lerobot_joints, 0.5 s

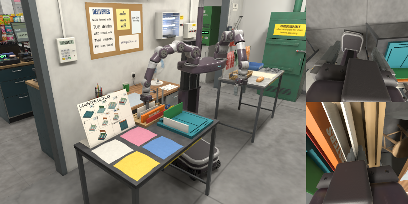R joints 97 69 21 67 1 23 -24, 8 -636 76, 1 0 -100, -96 -27 -1, 10. L joints -28 44 25 78 0 34 28, 458 -26 224, 0 0 -100, 0 -100 0, 94. Torso joints 891. Base. Camera 1468 -1557 832, -77 52 -37, 56 83 -1
{"right_j1.pos": 97.0, "right_j2.pos": 69.2, "right_j3.pos": 20.6, "right_j4.pos": 66.8, "right_j5.pos": 1.3, "right_j6.pos": 23.1, "right_j7.pos": -24.1, "right_grip.pos": 11, "left_j1.pos": -28.1, "left_j2.pos": 44.2, "left_j3.pos": 24.5, "left_j4.pos": 77.6, "left_j5.pos": 0.1, "left_j6.pos": 33.7, "left_j7.pos": 28.0, "left_grip.pos": 100, "t1.pos": 891.0, "forward.pos": 0.0, "left.pos": 0.0, "turn_left.pos": 0.0}

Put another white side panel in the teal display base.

{"right_j1.pos": 96.0, "right_j2.pos": 52.2, "right_j3.pos": 21.8, "right_j4.pos": 79.0, "right_j5.pos": 1.1, "right_j6.pos": 26.9, "right_j7.pos": -24.4, "right_grip.pos": 0, "left_j1.pos": -28.1, "left_j2.pos": 44.2, "left_j3.pos": 24.5, "left_j4.pos": 77.6, "left_j5.pos": 0.1, "left_j6.pos": 33.7, "left_j7.pos": 28.0, "left_grip.pos": 100, "t1.pos": 891.0, "forward.pos": 0.0, "left.pos": 0.0, "turn_left.pos": 0.0}
